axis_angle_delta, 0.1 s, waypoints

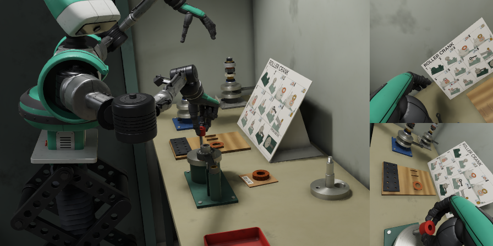R 400 -98 165, -2 0 -100, 64 77 -1, 20, tips 15 28 125, 23 64 125, 6 62 125, -10 43 56, -22 42 51. L 480 294 384, 0 -1 -100, -100 1 0, 96, tips 15 12 123, 21 -106 124, 4 -106 125, -13 -107 122, -28 -104 102. Base. Camera 169 -1478 660, 12 94 -32, 98 -16 -8

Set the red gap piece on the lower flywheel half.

right position: 0.1 0.5 0.0; rotation: -0.81 -0.58 -0.01 1.4; gripper: 0.5; thumb: 0.1 1.3 -0.3; index: -0.1 -0.4 -0.1; middle: 0.0 -0.8 -0.3; ring: 0.0 0.0 0.0; little: 0.0 0.0 0.0
left position: 0.0 0.0 0.0; rotation: 0.57 0.33 0.75 0.9
base: 0.0 0.0 0.0
